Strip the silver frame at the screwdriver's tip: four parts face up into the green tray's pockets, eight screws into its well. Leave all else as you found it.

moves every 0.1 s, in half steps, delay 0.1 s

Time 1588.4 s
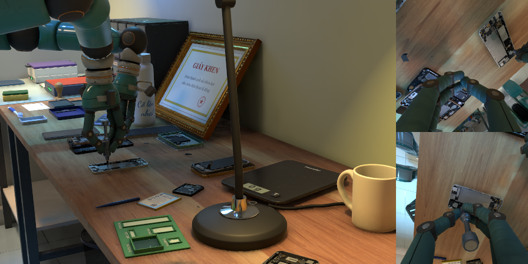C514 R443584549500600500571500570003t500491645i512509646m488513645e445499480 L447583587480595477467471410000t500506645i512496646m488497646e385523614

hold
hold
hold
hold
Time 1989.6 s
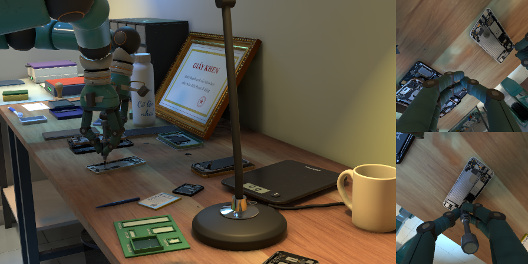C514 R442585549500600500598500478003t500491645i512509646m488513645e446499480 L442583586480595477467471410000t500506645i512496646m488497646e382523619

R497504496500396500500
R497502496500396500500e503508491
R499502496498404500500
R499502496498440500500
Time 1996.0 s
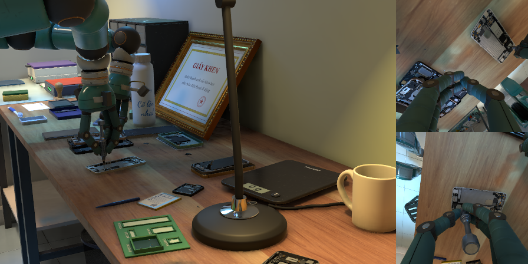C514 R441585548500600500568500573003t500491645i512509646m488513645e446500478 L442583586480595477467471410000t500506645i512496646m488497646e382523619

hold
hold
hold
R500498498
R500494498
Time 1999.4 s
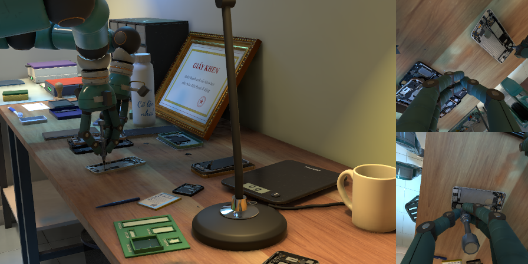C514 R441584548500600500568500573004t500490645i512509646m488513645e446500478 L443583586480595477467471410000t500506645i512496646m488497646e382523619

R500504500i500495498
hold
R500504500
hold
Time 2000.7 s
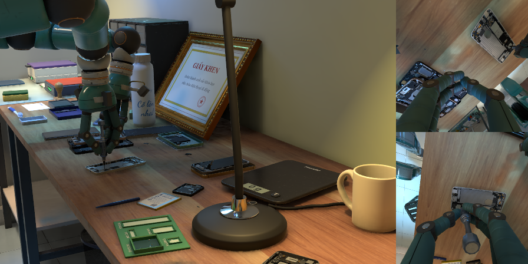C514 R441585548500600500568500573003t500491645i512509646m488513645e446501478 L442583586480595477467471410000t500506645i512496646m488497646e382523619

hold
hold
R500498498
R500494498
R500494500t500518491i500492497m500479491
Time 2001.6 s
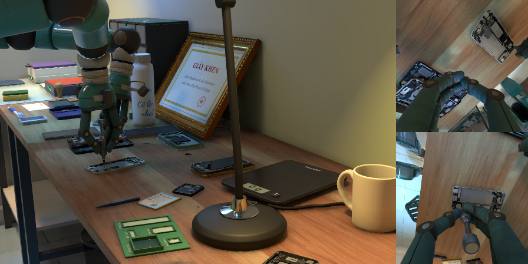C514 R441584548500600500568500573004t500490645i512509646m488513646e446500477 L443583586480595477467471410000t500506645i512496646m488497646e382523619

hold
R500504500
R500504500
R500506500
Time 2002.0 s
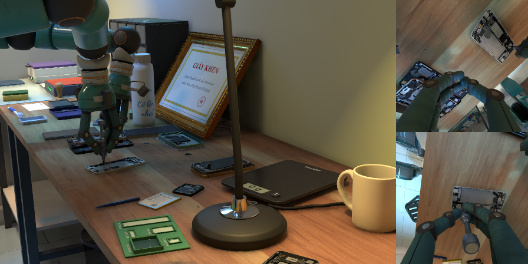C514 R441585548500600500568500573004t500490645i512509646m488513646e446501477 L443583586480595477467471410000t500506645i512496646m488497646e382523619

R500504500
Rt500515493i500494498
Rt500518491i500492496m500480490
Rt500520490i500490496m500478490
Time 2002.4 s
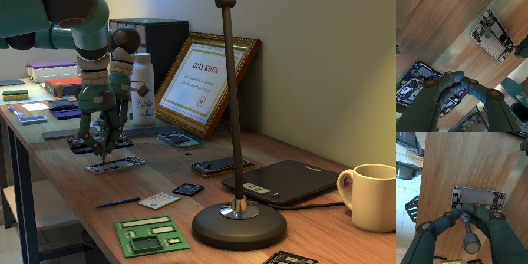C514 R441585548500600500568500573004t500490645i512509646m488513646e446501477 L442583586480595477467471410000t500506645i512496646m488497646e382523619

Rt500521489i500489495m500478489
Ri500490496
hold
hold
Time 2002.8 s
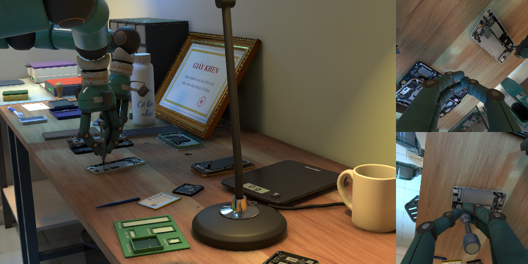C514 R441585548500600500568500573003t500491645i512509646m488513645e446501478 L442583586480595477467471410000t500506645i512496646m488497646e382523619

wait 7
R500504498500470500500
R500504498498438500500
R500504498498416500500e500502502
R500504498500402502500
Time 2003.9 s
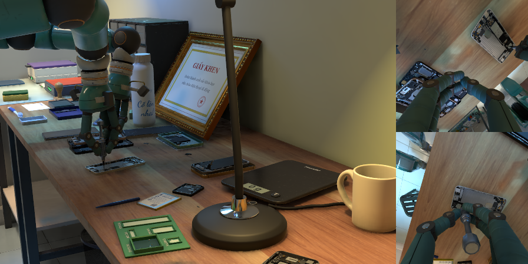C514 R441585547500600500545500589003t500491645i512509646m488513645e446501477 L442583586480595477467471410000t500506645i512496646m488497646e382523619

R499504496500396502500
R501504496500394500500e501506496
R502504498498394500500
R502504498498394500500
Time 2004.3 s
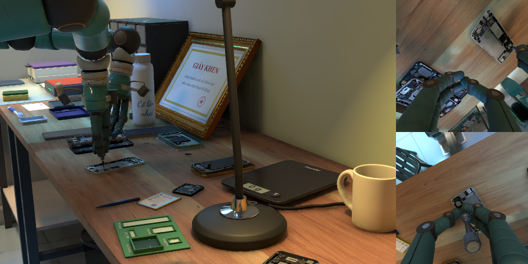C514 R441585547500600500471500596003t500491645i512509646m488513645e446502476 L443583586480595477467471410000t500506645i512496646m488497646e382523619

R504504497500394500500e501508496
R504504497500402500500
R502504498500438500500
R502504500500476500500
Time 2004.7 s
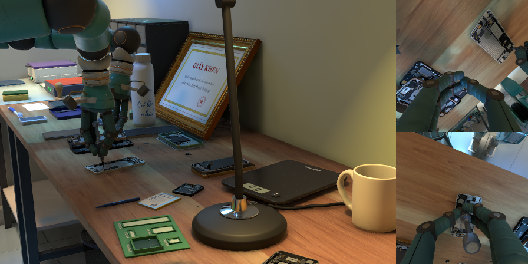C514 R442585547500600500416500554003t500491645i512509646m488513645e447504475 L443583586480595477467471410000t500506645i512496646m488497646e382523619

hold
hold
hold
hold
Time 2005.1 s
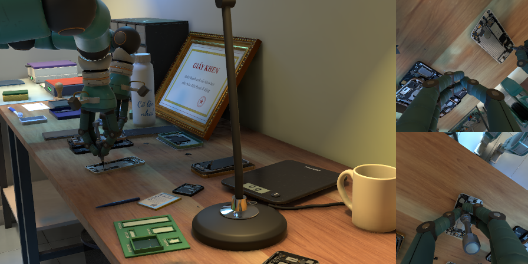C514 R442585547500600500413500550003t500491645i512509646m488513645e447504475 L442583586480595477467471410000t500506645i512496646m488497646e382523619

hold
hold
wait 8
R500504498498470500500
R502504500498438500500e500500500
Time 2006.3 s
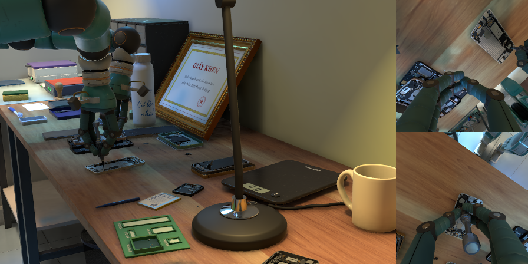C514 R442585547500600500412500548003t500491645i512509646m488513645e447504475 L442583586480595477467471410000t500506645i512496646m488497646e382523619

R504504499500414500500
R504504499500402500500
R502504500498396500500e500504502
R502504502498396500500
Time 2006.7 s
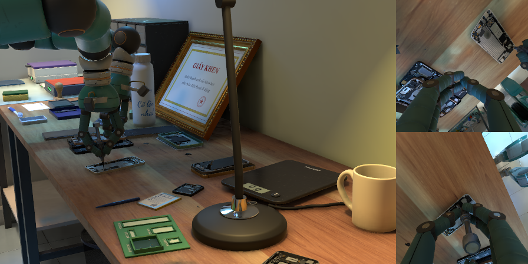C514 R442585547500600500400500495003t500491645i512509646m488513645e447505475 L442583586480595477467471410000t500506645i512496646m488497646e382523619

R503504504498396500500
R502504502500394500500e501506504
R501504504500394500500
R501504504500402500500
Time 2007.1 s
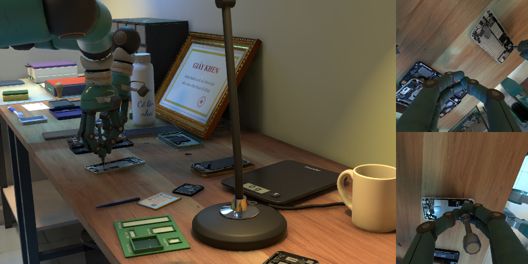C514 R443585547500600500438500421003t500491645i512509646m488513645e447506476 L442583586480595477467471410000t500506645i512496646m488497646e382523619

R500504502498436500500
hold
hold
hold
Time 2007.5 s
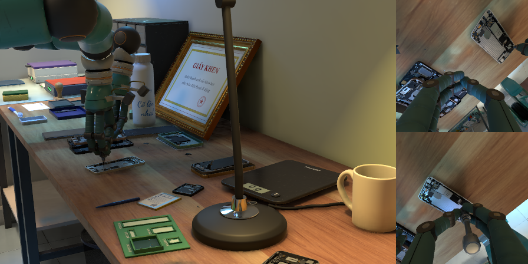C514 R443585548500600500471500404003t500491645i512509646m488513645e447507476 L442583586480595477467471410000t500506645i512496646m488497646e382523619

hold
hold
hold
hold
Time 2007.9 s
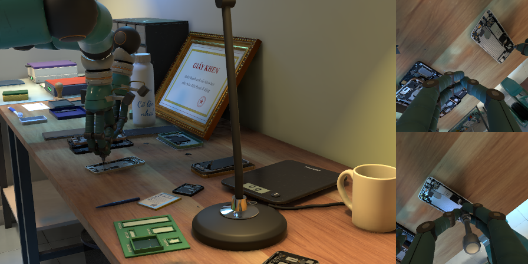C514 R443585548500600500471500404003t500491645i512509646m488513645e447507476 L442583586480595477467471410000t500506645i512496646m488497646e382523619

hold
hold
hold
hold
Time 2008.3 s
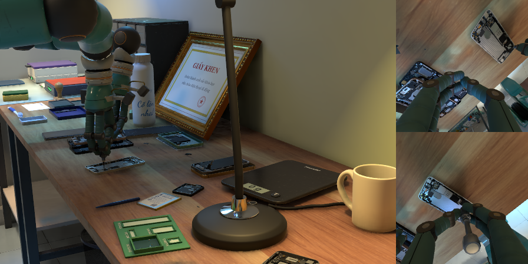C514 R443585548500600500471500404003t500491645i512509646m488513645e447507476 L442583586480595477467471410000t500506645i512496646m488497646e382523619

hold
R500500498
R500498498
hold
Rt500515492i500494497m500482492
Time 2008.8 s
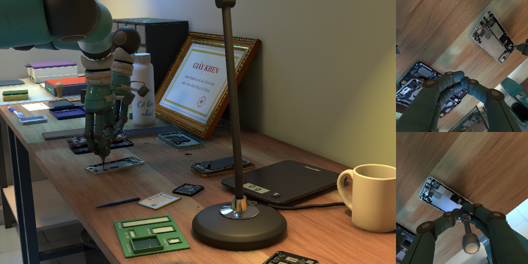C514 R443584548500600499471499404003t500491645i512509646m488513645e447506476 L443583586480595477467471410000t500506645i512496646m488497646e382523619

R500500500t500514494i500495498m500483493
R500502500
R500504500
R500504500
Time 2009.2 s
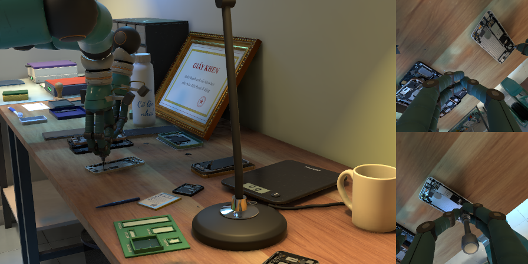C514 R443585548500600499471500404004t500490645i512509646m488513646e447507476 L443583586480595477467471410000t500506645i512496646m488497646e382523619

hold
Rt500515493
Rt500517492i500493497m500481492
Rt500519490i500491496m500480491
Rt500521489i500489495m500478490
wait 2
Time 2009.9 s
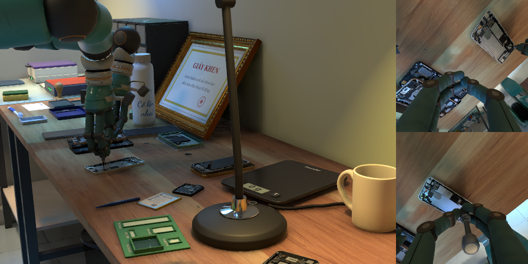C514 R443585548500600499471499404003t500491645i512509646m488513646e447507476 L442583586480595477467471410000t500506645i512496646m488497646e382523619

hold
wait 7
R500498500
R500494500
R500494500t500518490i500491496m500480490
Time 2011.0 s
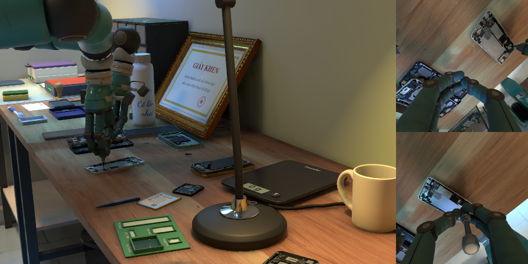C514 R443585548500600499471499404003t500491645i512509646m488513646e447507476 L443583586480595477467471410000t500506645i512496646m488497646e382523619

Rt500514493i500495498m500483492
R498498500
R498500502
R498502502
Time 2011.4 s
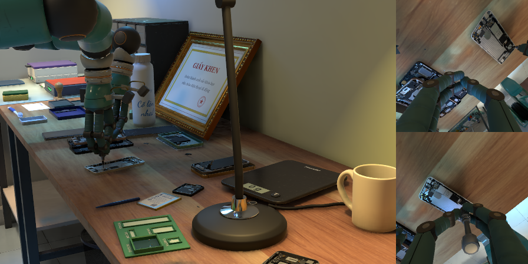C514 R443584548500600499471499404004t500490645i512509646m488513646e447506476 L443583586480595477467471410000t500506645i512496646m488497646e382523619

hold
R500504500
R500504500
R500504500
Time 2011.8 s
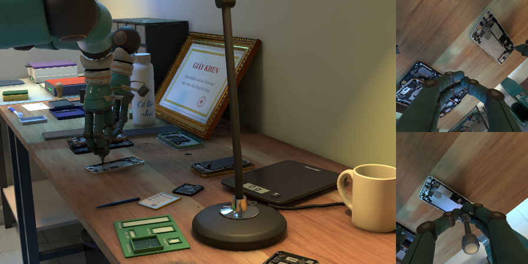C514 R443584548500600499471499404004t500490645i512509646m488513645e447507476 L443583586480595477467471410000t500506645i512496646m488497646e382523619

R500506500
Rt500515492i500493497m500482492e500498500
Rt500518491i500492496m500480491
Rt500520490i500490496m500479491
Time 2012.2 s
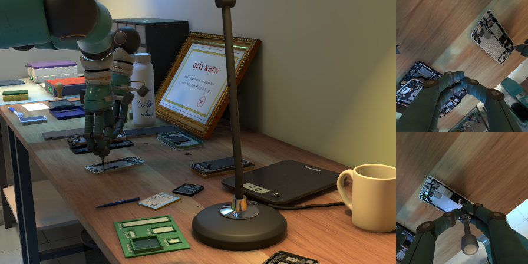C514 R443585548500600500471500404003t500490645i512509646m488513645e447506476 L442583586480595477467471410000t500506645i512496646m488497646e382523619

Rt500521489m500478490
hold
Ri500489496
hold
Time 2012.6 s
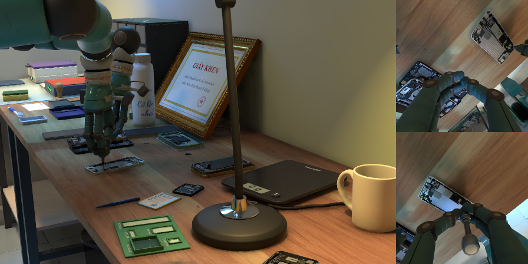C514 R443585548500600500471500404003t500491645i512509646m488513645e447506476 L442583586480595477467471410000t500506645i512496646m488497646e382523619

hold
hold
hold
hold
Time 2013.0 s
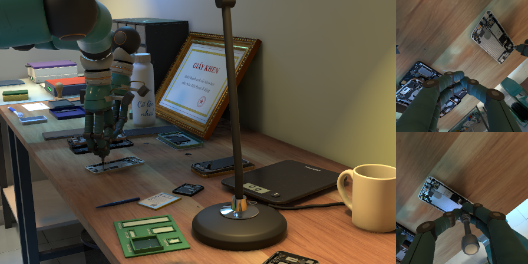C514 R443585548500600499471500404003t500491645i512509646m488513645e447506476 L442583586480595477467471410000t500506645i512496646m488497646e382523619

hold
hold
R500500500
R500498500
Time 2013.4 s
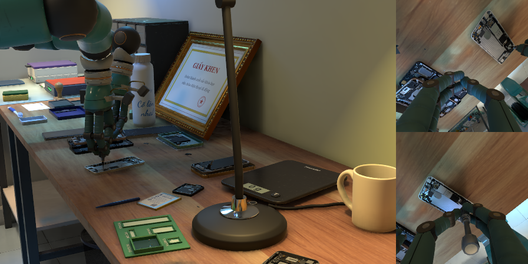C514 R443585548500600499471499404003t500491645i512509646m488513645e447506476 L442583586480595477467471410000t500506645i512496646m488497646e382523619

R500498500
Rt500515492i500494497m500482492
R498500500t500514494i500495498m500483493
R498502500
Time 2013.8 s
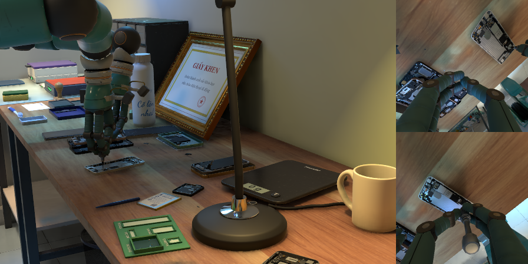C514 R443584548500600499471499404003t500490645i512509646m488513645e447506476 L443583586480595477467471410000t500506645i512496646m488497646e382523619

R500504500t500514493
hold
R500504500t500516492i500494497m500482492
Rt500518491i500492496m500480491
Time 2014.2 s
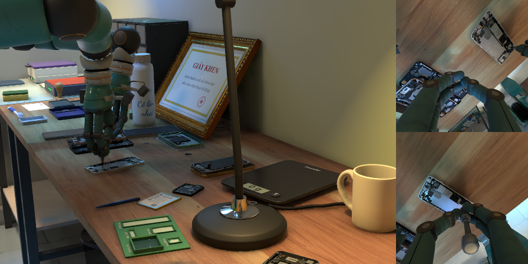C514 R443585548500600499471500404004t500490645i512509646m488513646e447506476 L442583586480595477467471410000t500506645i512496646m488497646e382523619

Rt500520489i500490495m500479490
Rt500521489i500489496m500478490
hold
hold
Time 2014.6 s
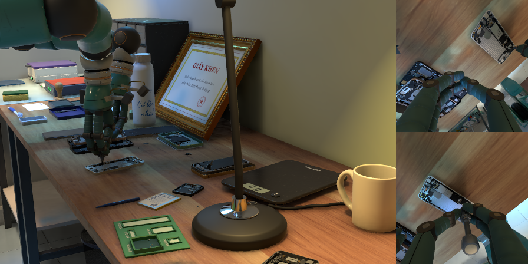C514 R442585548500600499471499404003t500491645i512509646m488513645e447506476 L442583586480595477467471410000t500506645i512496646m488497646e382523619

hold
hold
hold
hold
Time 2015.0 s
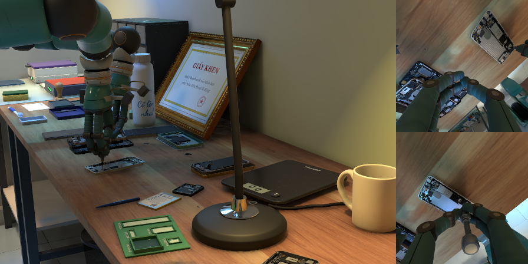C514 R443585548500600499471499404003t500491645i512509646m488513645e447506476 L442583586480595477467471410000t500506645i512496646m488497646e382523619

hold
hold
hold
hold
hold
